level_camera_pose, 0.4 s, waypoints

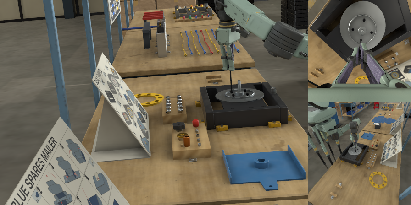R 248 437 1818, 1 100 3, -62 3 -79, 4. Base. Camera 614, -3 29 96, 100 9 0
R562609705501600503438503421004 B500500500

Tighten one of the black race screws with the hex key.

R562608705501600503435503424000
